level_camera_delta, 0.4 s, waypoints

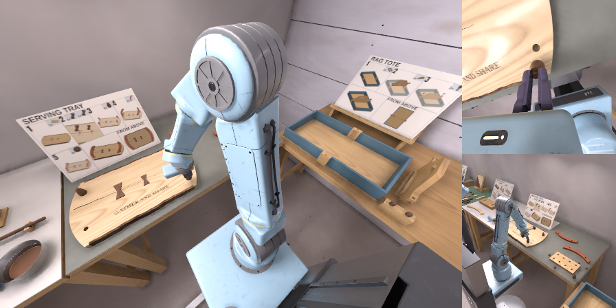R -178 524 368, -11 95 28, 91 -1 41, 11. Base. Camera 616, 0 75 66, 100 0 0

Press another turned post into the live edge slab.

R498501506500500500489 B500500500
